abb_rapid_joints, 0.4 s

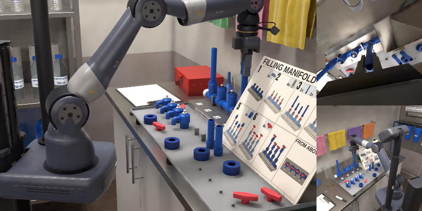R joints -27 47 36 0 97 12, 580 261 245, 0 0 -100, 26 -97 0, 20. Torso joints 532. Base. Camera 473 -1126 580, -12 94 -31, 99 13 -1
MoveAbsJ [-26.5,46.7,36.5,0.1,97.0,11.7], vmax, fine, tool0;
g_MoveTo 19.8;
Set_torso [532.1];
Set_base [0.0,0.0,0.0];

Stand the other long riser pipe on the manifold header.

MoveAbsJ [-26.5,46.7,36.5,0.1,96.9,11.7], vmax, fine, tool0;
g_MoveTo 36.6;
